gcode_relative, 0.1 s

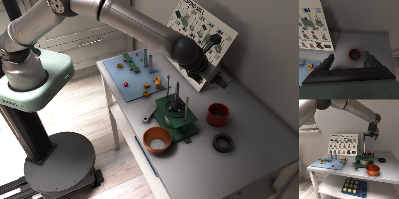R 773 117 233, 36 55 -75, 84 -55 -1, 98. Camera 821 -591 806, -26 66 -71, 93 36 -1

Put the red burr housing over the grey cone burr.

G91 G1 X8.4 Y4.3 Z-24.2 A-1.5 B0.9 C-0.4 S98.3
